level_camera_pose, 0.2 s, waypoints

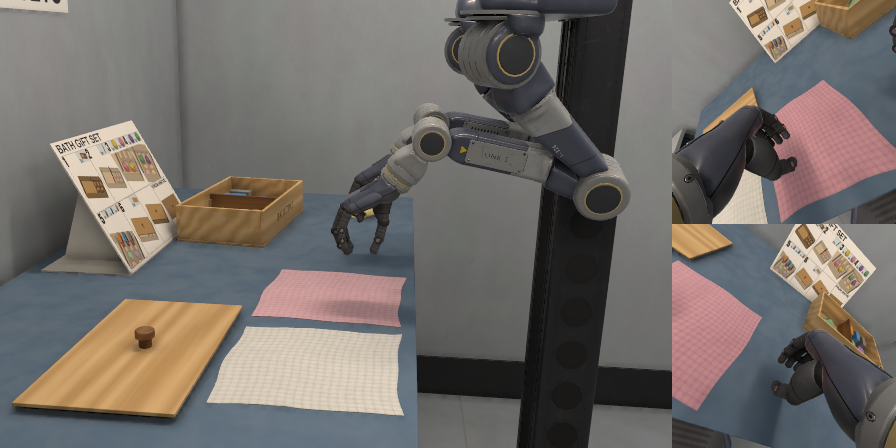R 82 367 1457, -2 100 -4, -99 -1 15, 30, tips 15 25 124, 21 69 125, 4 70 125, -13 70 122, -27 72 109. L 54 367 1235, -1 100 4, 99 2 -16, 30, tips 15 -24 125, 21 -69 125, 4 -69 126, -12 -70 122, -28 -72 109. Base. Camera 475, 0 26 97, 100 -2 0
R521592614498600496401499515030t500500500i500500500m500500500r500500500l500500500 L514592559499600504599502484030t500500500i500500500m500500500r500500500l500500500 B500500500

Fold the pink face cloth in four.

R521592614498600496401499515029 L514592559499600504599501484029 B474544501
